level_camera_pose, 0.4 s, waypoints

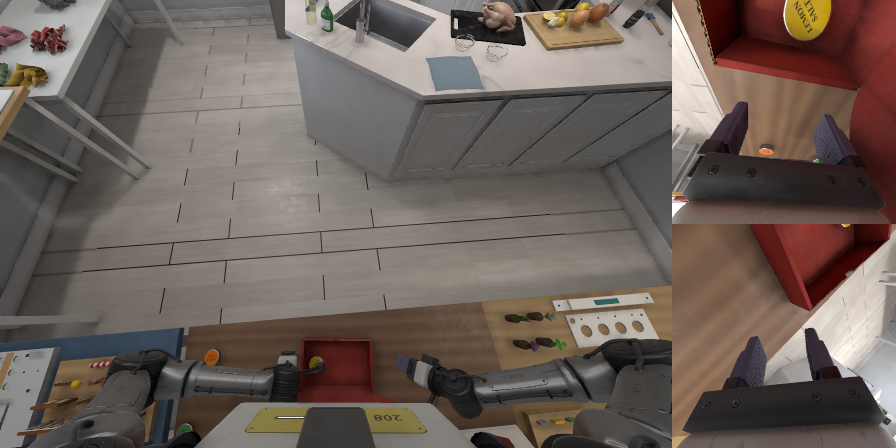R 218 795 -150, -47 87 18, -81 -50 30, 49. L -156 840 -171, -17 99 0, -1 0 -100, 81. Base. Head 0 69. Camera 956, 0 93 36, 100 0 0
R555699212453587518419450530049 L461710207483599500499500400081 B500500500 E500500

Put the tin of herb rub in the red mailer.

L433711204483598500499500400081
